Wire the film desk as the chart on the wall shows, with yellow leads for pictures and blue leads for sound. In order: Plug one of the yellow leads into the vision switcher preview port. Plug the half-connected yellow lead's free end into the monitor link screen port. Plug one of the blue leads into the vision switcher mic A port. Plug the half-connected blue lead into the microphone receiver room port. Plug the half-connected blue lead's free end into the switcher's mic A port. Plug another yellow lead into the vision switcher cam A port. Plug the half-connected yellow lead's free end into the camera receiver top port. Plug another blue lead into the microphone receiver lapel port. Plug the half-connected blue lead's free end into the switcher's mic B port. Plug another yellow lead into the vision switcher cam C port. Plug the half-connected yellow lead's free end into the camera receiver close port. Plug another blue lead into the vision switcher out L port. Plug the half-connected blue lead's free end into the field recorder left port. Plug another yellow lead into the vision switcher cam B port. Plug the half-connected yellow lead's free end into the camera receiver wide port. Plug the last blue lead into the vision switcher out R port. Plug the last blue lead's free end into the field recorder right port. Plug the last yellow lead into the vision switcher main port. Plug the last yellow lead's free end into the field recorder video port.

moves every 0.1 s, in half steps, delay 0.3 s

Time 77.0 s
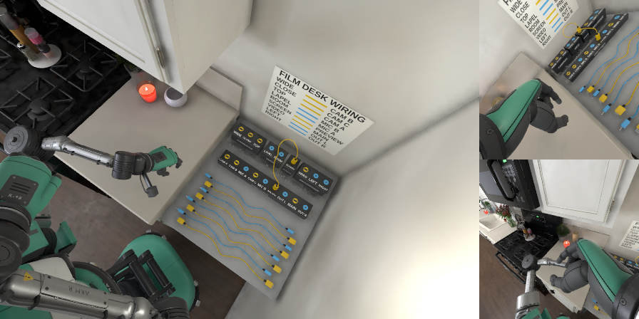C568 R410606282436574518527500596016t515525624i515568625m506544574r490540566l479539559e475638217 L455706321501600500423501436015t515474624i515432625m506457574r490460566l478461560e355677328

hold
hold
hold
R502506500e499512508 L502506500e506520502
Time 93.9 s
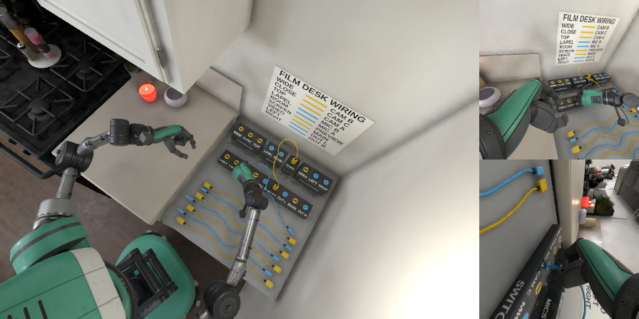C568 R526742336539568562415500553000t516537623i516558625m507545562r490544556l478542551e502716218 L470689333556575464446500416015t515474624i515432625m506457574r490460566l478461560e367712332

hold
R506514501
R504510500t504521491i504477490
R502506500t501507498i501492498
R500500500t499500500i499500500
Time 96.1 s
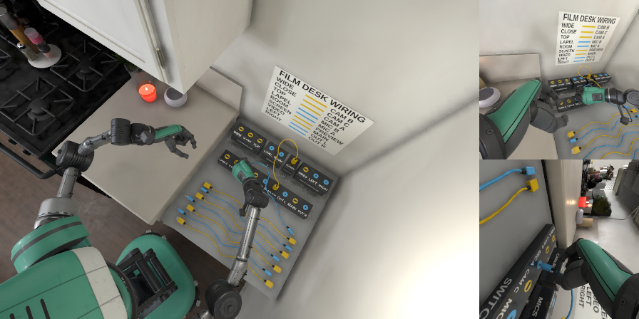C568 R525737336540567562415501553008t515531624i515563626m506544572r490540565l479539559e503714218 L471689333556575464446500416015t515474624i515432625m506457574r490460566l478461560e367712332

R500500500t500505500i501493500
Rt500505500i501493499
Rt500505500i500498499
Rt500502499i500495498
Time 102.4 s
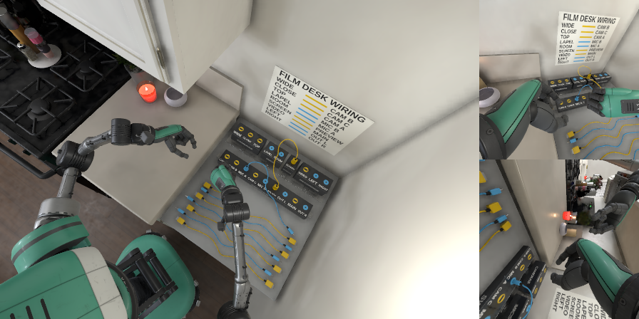C568 R504707321539567563415500553010t515529625i515565625m506544574r490540566l479539560e512706204 L471689333556575464446500416015t515474624i515432625m506457574r490460566l478461560e367712332

R444416475
R444416475e491446507
R446416475
R444416475
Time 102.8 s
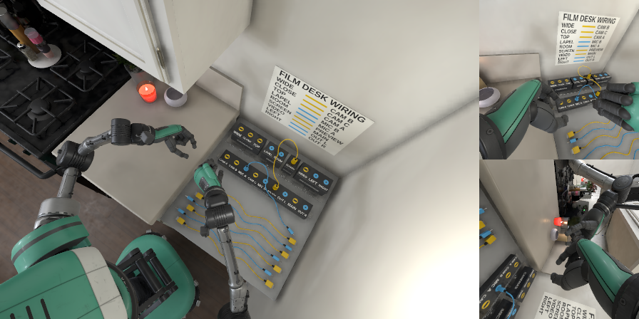C568 R493689316539567563415500553010t515529625i515565625m506544574r490540566l479539560e512697204 L471689333556575464446500416015t515474624i515432625m506457574r490460566l478461560e367712332

R444416475
R446416475
R450422478
R456432480
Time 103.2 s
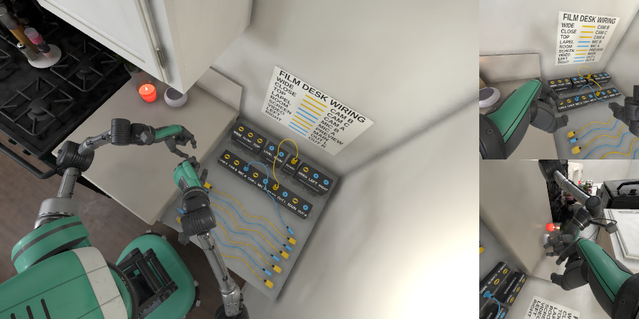C568 R481671310539567563415500553010t515529625i515565625m506544574r490540566l479539560e509686206 L471689333556575464446500416015t515474624i515432625m506457574r490460566l478461560e368712332

R465446483e480456504
R475462488
R485476493
R492488497
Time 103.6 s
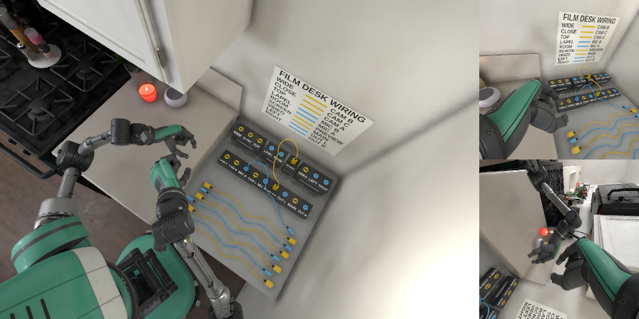C568 R471656306539567563415500553010t515529625i515565625m506544574r490540566l479539560e505676209 L471689333556575464446500416015t515474624i515432625m506457574r490460566l478461560e368712332

hold
hold
hold
hold
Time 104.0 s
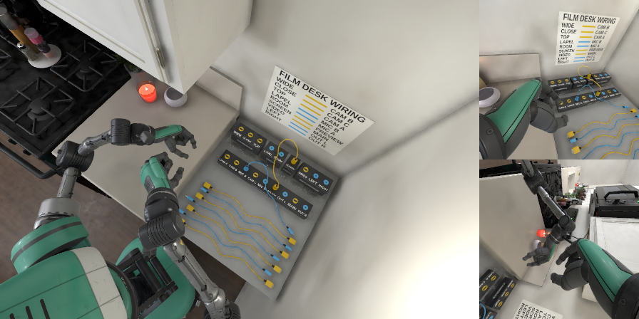C568 R468651304539567563415500553010t515529625i515565625m506544574r490540566l479539560e502671209 L471689333556575464446500416015t515474624i515432625m506457574r490460566l478461560e367712332

Re498520520
Re492540546
R500500500e483550557
Re479552556
Re471544556
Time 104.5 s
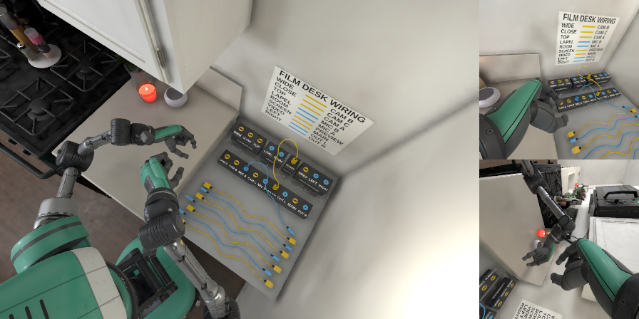C568 R468651304539567564415500553010t515529625i515565625m506544574r490540566l479539560e502673211 L471689333556575464446500416015t515474624i515432625m506457574r490460566l478461560e367712332

Re467544553
Re462534549
R500500498e471524536
hold
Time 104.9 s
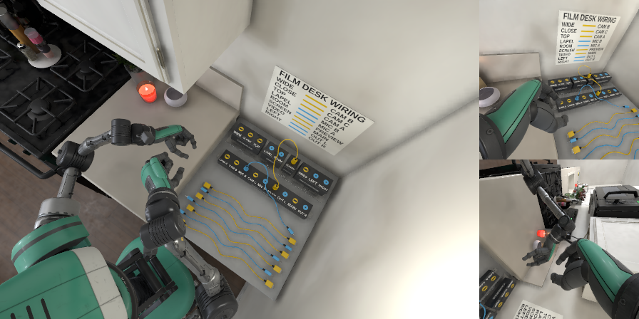C568 R468651305538567563415499552010t515529625i515565625m506544574r490540566l479539560e498684222 L471690333555575464446499416015t515474624i515432625m506457574r490460566l478461560e367713332

hold
hold
hold
B501499500
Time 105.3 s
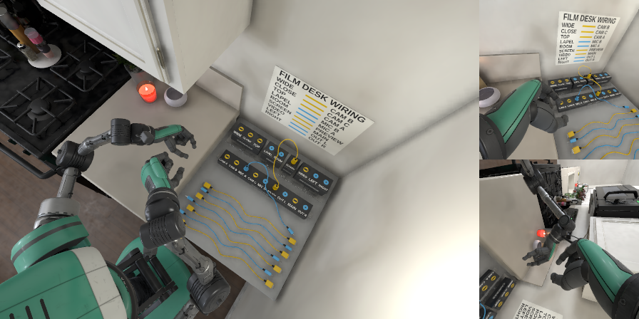C568 R468651304539567563415500552010t515529625i515565625m506544574r490540566l479539560e492689230 L470689333556575464446500416015t515474624i515432625m506457574r490460566l478461560e367712332

B505492500
B512479500
B520466501
B526456501
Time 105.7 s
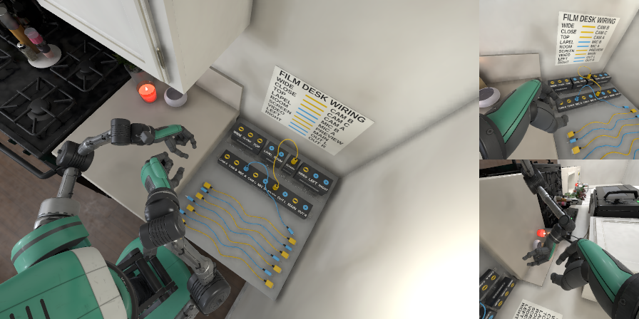C568 R468651304539567563415500553010t515529625i515565625m506544574r490540566l479539560e492689229 L471689333556575464446500416015t515474624i515432625m506457574r490460566l478461560e368712332

B530451500
B530451500
B526457500
B520466501
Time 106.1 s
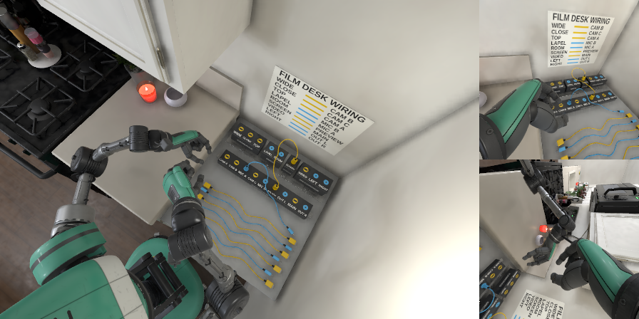C568 R485651298539567563415500553010t515529625i515565625m506544574r490540566l479539560e506688225 L487689327556575464446500416015t515474624i515432625m506457574r490460566l478461560e381712327

B513478500
B506491500
hold
hold
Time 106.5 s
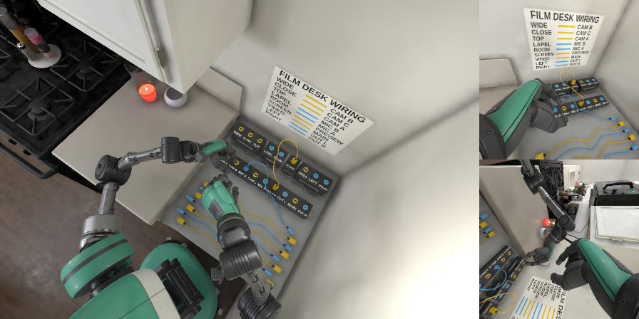C568 R505651292538567563415499552010t515529625i515565625m506544574r490540566l479539560e527689218 L507689321555575464446499416015t515474624i515432625m506457574r490460566l478461560e402712320

hold
hold
hold
hold
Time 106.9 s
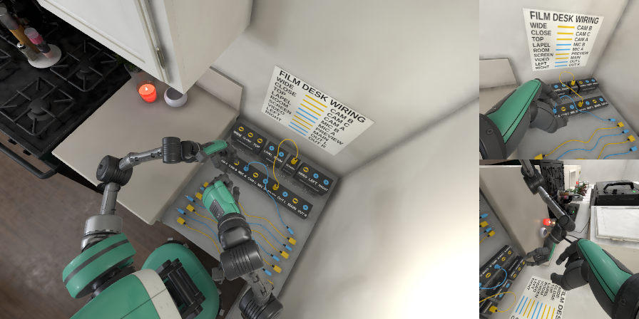C568 R504651292539567563415500552010t515529625i515565625m506544574r490540566l479539560e529689217 L507689321556575464446500416015t515474624i515432625m506457574r490460566l478461560e404712319

hold
hold
hold
R500492498
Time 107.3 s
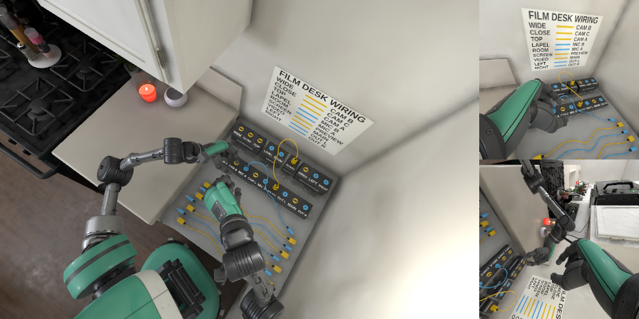C568 R505651292539567563415500552010t515529625i515565625m506544574r490540566l479539560e529689217 L507689320556575464446500416015t515474624i515432625m506457574r490460566l478461560e404712319

R500456500e499448486
R498414500e495400467 Le500500500
R498394498e481378460
R498402498e469392463
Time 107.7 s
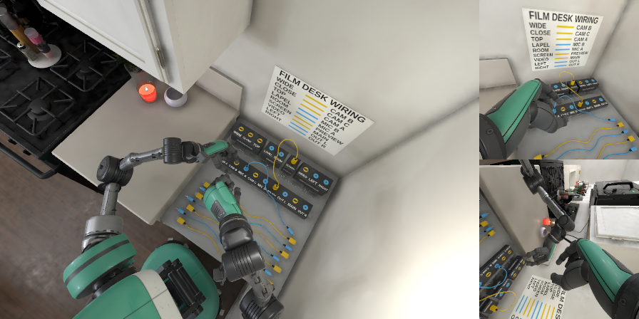C568 R505650292539567563415500552010t515529625i515565625m506544574r490540566l479539560e529688217 L507689321556575464446500416015t515474624i515432625m506457574r490460566l478461560e404712319

R500440498e478434474
hold
hold
R502500500
